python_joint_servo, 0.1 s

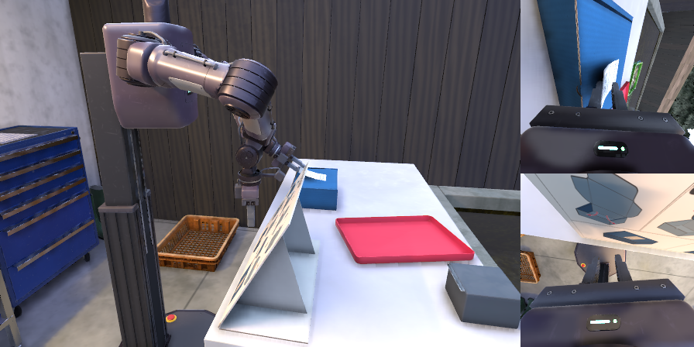R joints 79 34 -117 117 -61 -22 -12, 311 -106 890, 0 3 -100, 3 -100 -3, 28. L joints 65 73 -125 106 28 -22 -11, 507 313 917, 82 -16 -55, 54 -11 84, 16. Torso joints 850. Base. Camera 366 -1028 1342, -3 95 -31, 100 2 -2
right.servo_j([1.387, 0.591, -2.050, 2.048, -1.072, -0.388, -0.215])
right.gripper.move(0.028)
left.servo_j([1.136, 1.269, -2.174, 1.845, 0.486, -0.385, -0.190])
left.gripper.move(0.016)
torso.move(0.850)
base.move(0.000, 0.000, 0.000)

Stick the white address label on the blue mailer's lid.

right.servo_j([1.387, 0.591, -2.050, 2.047, -1.072, -0.387, -0.217])
left.servo_j([1.182, 1.325, -2.156, 1.906, 0.356, -0.403, -0.171])
